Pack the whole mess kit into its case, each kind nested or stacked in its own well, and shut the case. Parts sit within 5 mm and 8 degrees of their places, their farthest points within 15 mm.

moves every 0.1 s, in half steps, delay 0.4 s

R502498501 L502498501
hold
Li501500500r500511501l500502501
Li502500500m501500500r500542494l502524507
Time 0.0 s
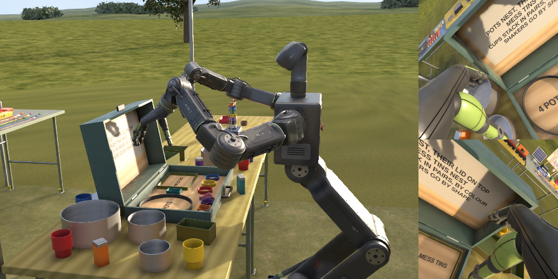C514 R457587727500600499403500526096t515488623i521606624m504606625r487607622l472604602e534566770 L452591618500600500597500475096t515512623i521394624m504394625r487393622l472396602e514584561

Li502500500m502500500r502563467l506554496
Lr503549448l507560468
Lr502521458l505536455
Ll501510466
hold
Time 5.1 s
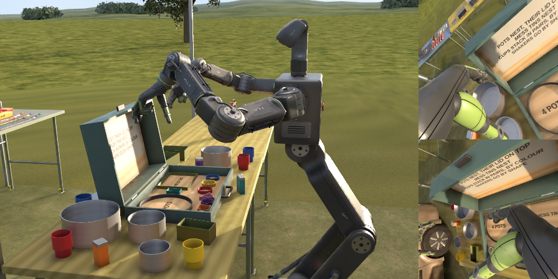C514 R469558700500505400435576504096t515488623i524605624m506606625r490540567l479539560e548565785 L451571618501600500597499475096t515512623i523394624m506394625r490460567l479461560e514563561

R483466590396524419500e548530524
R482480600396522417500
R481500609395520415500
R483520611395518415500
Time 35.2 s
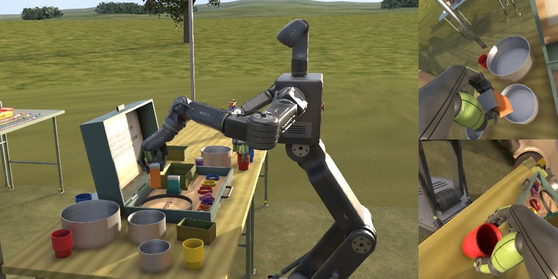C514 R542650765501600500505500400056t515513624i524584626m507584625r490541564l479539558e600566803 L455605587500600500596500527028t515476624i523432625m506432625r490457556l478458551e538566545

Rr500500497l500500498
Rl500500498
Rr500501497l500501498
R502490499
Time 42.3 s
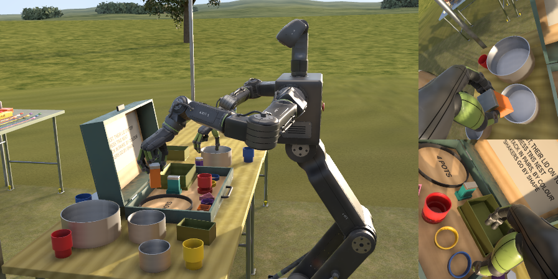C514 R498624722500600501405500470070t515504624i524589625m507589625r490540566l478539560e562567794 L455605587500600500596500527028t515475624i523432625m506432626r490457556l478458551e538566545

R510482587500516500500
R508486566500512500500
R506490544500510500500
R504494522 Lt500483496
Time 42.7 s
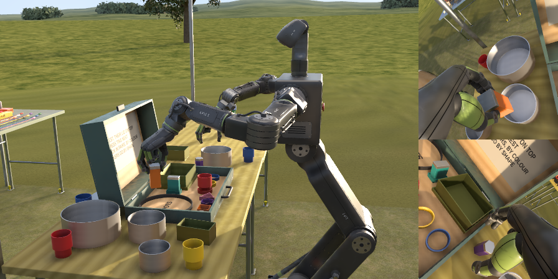C514 R501619745501600501401501485070t515504624i524589625m507589625r490540566l478539560e580563801 L455605587500600500596500527028t515475624i523432625m506432626r490457556l478458551e538566545

hold
hold
hold
hold
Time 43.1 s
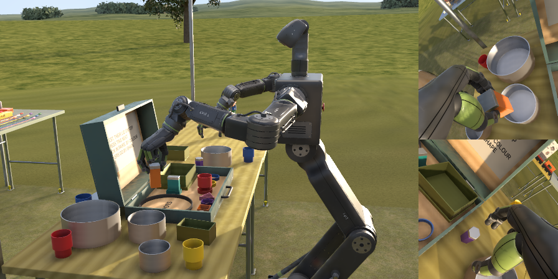C514 R502617755501600500400501493070t515504624i524589625m507589625r490540566l478539560e588562803 L455605587500600500596500527028t515475624i523432625m506432626r490457556l478458551e538566545

hold
R502500499
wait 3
B500497503
B501488511
B502476524
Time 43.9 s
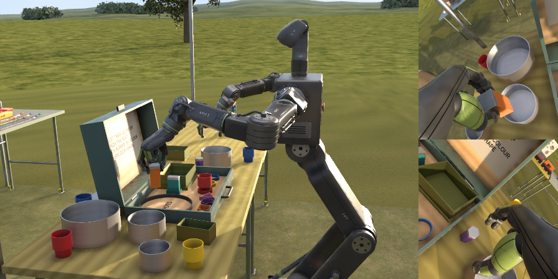C514 R502618755501600500400501492070t515504624i524589625m507589625r490540566l478539560e587563803 L455605587500600500596500527028t515475624i523432625m506431626r490457556l478458551e538566545

B503464536
B504453546
B505445553
B505442558
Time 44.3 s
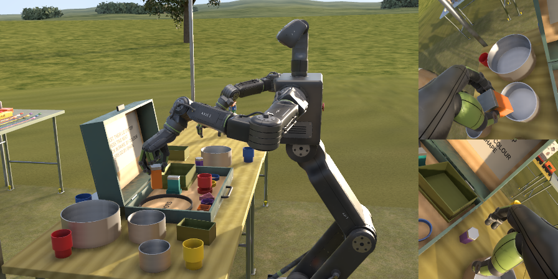C514 R500617755501600501401501489070t515504624i524589625m507589625r490540566l478539560e584563807 L458606586501600500595499530028t515475624i523432625m506431626r490457556l478458551e542566548

Lt502484496m500509497 B506440560
B506442558
B505446553
B504454546
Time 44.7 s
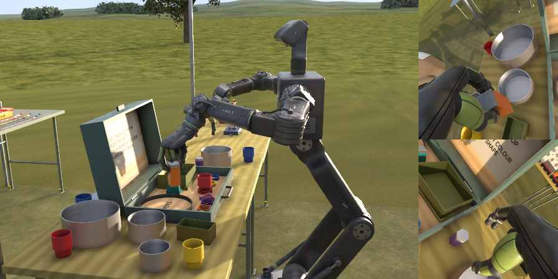C514 R491618764501600500403501474070t515504624i524589625m507589625r490540566l478539560e566563826 L476605590500600500590500544028t515475624i523432625m506431626r490457556l478458551e564567564

B503463537
R503496495 B502474526
B501487513
hold
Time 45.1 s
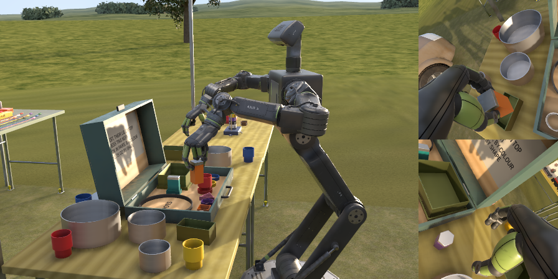C514 R480618770501600500409501459070t515504624i524589625m507589625r490540566l478539560e544563843 L493605596500600500581500558029t515476624i523432625m507432626r490457556l478458551e585566584

hold
hold
hold
hold
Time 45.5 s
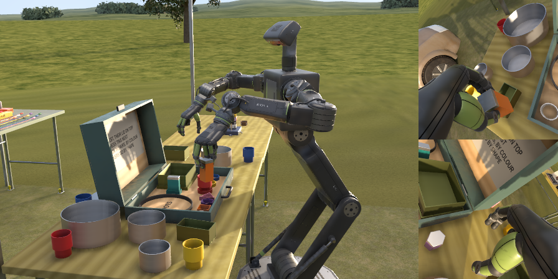C514 R476618771501600500411501454070t515504624i524589625m507589625r490540566l478539560e536562847 L498605598500600500578500562029t515476624i523432625m507432626r490457556l478458551e591566591

hold
hold
hold
R502498501t500501500i500498500m500499500 L502498501
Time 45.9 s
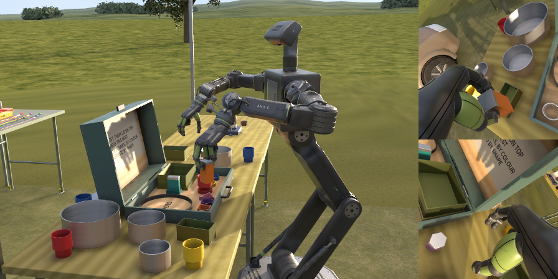C514 R476617770500600501411501454070t515504624i524589625m507589625r490540566l478539560e537562847 L498605597500600500579500562029t515476624i523432625m507432626r490457556l478458551e590566591

R500500508499504502500t500512500i500488500m500488500 L502502508500504500500
R498504521499510504500i500488500 L500506516500510500500
R495508535498516507500t500511500i500488500m500488500 L499514525500518500500
R494512547496520509500t500510500i500488500m500488500 L500520535500524500500
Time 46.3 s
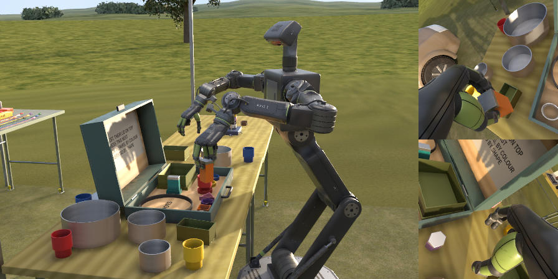C514 R476618770500600501411501454070t515504624i524589625m507589625r490540566l478539560e537562847 L498605597500600500578500562029t515476624i523432625m507432626r490457556l478458551e590566591

R491516558495526512500t500509500i500489500m500488500 L498526544500530500500
R489518565496530514500t500510500i500495500m500495500 L497530549498534501500
R490518569496532516500t500504500i500497500m500497500 L496532551500536500500
R492518569498532515500t500504500 L497532551500534500500i499507499
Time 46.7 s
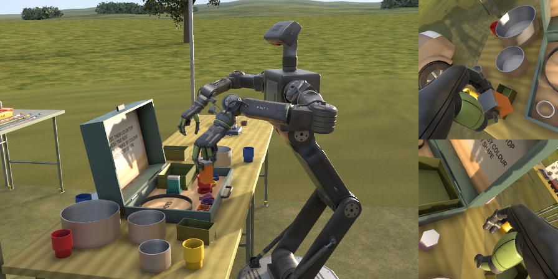C514 R475619777496600499407496464040t515518625i524573625m507574625r490540566l478539560e542563850 L497608602501600500585499552029t515476624i523432625m507432626r490457556l478458551e591566591

R492520569500532515500t500503499i500497499m500496499 L497532551500534500500
R492520567502532516500t500502500i500499500m500499500 L497532551500536500500
R492520567502532516500 L496530551500536500500t501485496m500508497
R492520567500532516500i500501500 L495532549500534500500t501486496i500506498
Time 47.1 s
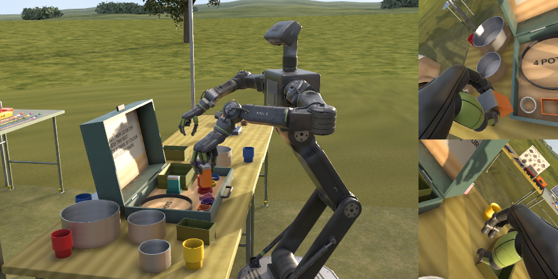C514 R472624791485599499402485487025t515526625i524566625m507567625r490540566l478539560e551564854 L496616612501600499596499529029t515476624i523432625m507432626r490457556l478458551e590568591

R494528566500532515500 L497538549500534500500t501487497m499507497
R494538562500530515500 L498544546501534502500
R496554545501522510500 L498556538501526502500t501485496m499508497
R497562526500512506500 L500564523500516500500t501484496
